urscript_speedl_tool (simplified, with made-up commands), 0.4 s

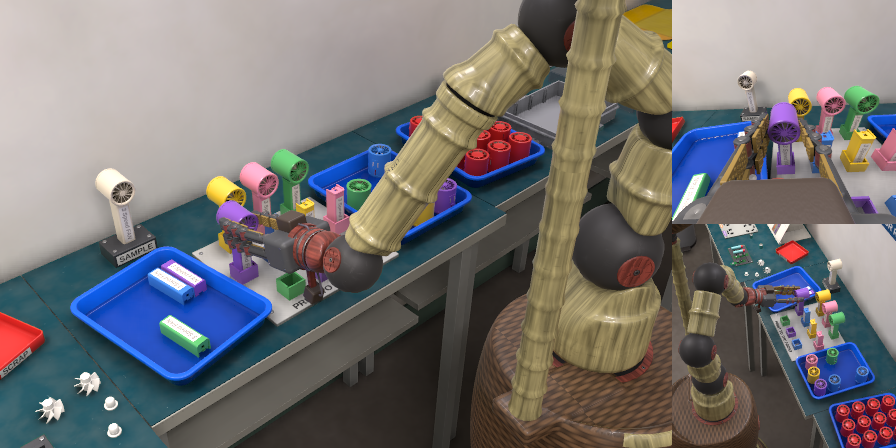R -159 732 1031, -63 28 73, 75 -1 66, 47. Base. Camera 1660, -1 58 82, 100 1 0

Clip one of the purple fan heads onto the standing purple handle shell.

speedl(in_tool([-0.017, -0.001, 0.006, 0.00, 0.00, 0.00]), a=5)
rq_move(136)
set_base([0.000, 0.000, 0.000])
